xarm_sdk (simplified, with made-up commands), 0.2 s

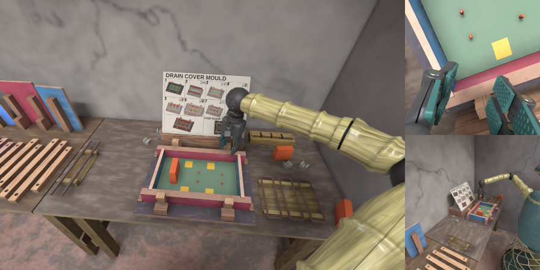R 693 -326 915, 0 1 -100, 66 75 1, 48. Base. Camera 117 -199 1492, 75 -1 -67, 1 -100 3
arm.set_servo_cartesian([693.4, -325.5, 915.4, 179.4, -0.3, 138.5])
arm.set_gripper_position(363)
base.move(0.0, 0.0, 0.0)

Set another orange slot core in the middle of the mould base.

arm.set_servo_cartesian([707.6, -377.4, 914.6, 179.8, 0.3, 129.7])
base.move(0.2, 0.0, 0.0)
